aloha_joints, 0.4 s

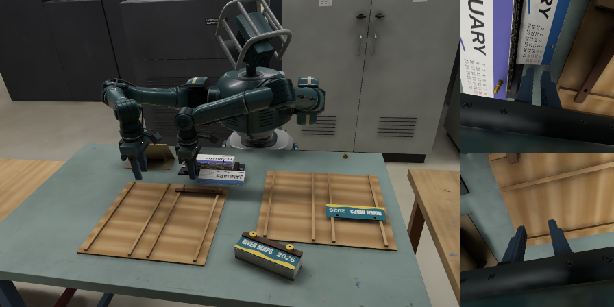R joints 121 54 -107 95 -72 96 -52, 468 -295 95, 2 0 -100, 100 3 2, 36. L joints 118 -15 -106 76 -58 75 -6, 363 -162 25, 0 -1 -100, 100 0 0, 13. Torso joints 251. Base. Camera 1318 209 696, -84 -21 -51, -20 98 -7
[2.051, -0.265, -1.850, 1.335, -1.007, 1.316, -0.110, 0.12, 2.108, 0.943, -1.869, 1.661, -1.264, 1.676, -0.915, 0.33, 0.251, 0.000, 0.000, 0.000]

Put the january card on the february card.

[2.042, -0.266, -1.859, 1.343, -1.016, 1.302, -0.104, 0.12, 2.108, 0.943, -1.869, 1.661, -1.264, 1.676, -0.915, 0.33, 0.251, 0.000, 0.000, 0.000]
